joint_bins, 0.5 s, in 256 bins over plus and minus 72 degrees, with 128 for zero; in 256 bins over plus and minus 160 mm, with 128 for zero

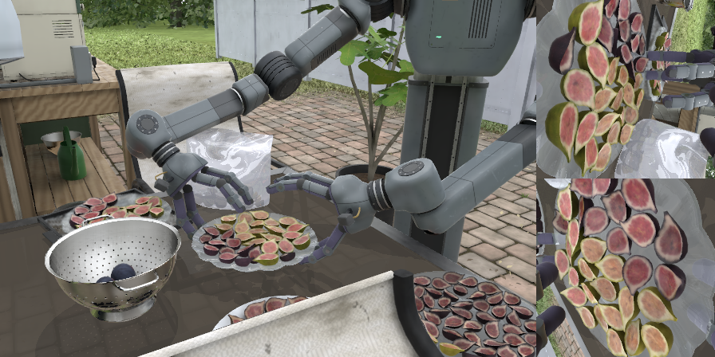R joints 31 42 1 35 -105 100 -121, 611 -498 90, 8 71 -70, -5 -70 -71, 116, tips 22 -68 176, 22 67 176, -22 68 176, -22 -68 176. L joints 57 -1 -93 42 -32 41 -102, 627 -334 117, -7 -90 -43, -6 -43 90, 144, tips 22 82 176, 22 -82 176, -22 -82 176, -22 82 176. Torso joints 671. Camera 1460 -146 547, -89 -26 -37, -28 96 0

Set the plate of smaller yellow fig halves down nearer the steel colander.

133 126 125 117 126 125 121 171 128 128 128 128 128 128 128 129 128 128 128 128 124 122 129 116 130 131 121 218 128 128 128 128 128 128 128 128 128 128 128 128 128
